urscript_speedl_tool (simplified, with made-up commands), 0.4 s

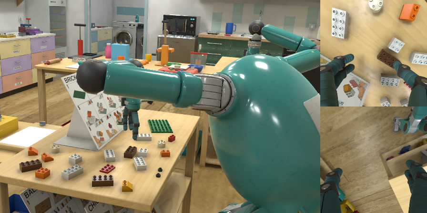R 449 307 1647, -1 100 0, -61 -1 -79, 126, tips 0 -75 146, 12 74 147, -12 74 147. L -84 455 1230, -1 100 1, 33 1 -95, 80, tips 0 49 145, 12 -48 147, -12 -48 147. Base. Camera 1251, 1 28 96, 100 -5 0

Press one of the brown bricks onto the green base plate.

right: speedl(in_tool([0.000, 0.000, 0.000, 0.00, 0.00, 0.00]), a=5)
right: rq_move(0)
right: set_thumb([0.000, 0.000, 0.000])
right: set_index([0.000, 0.000, 0.000])
right: set_middle([0.000, 0.000, 0.000])
left: speedl(in_tool([-0.022, 0.049, 0.002, -0.01, 0.01, -1.61]), a=5)
left: rq_move(93)
left: set_thumb([0.000, 0.000, 0.000])
left: set_index([0.000, 0.000, 0.000])
left: set_middle([0.000, 0.000, 0.000])
set_base([0.000, 0.000, 0.000])
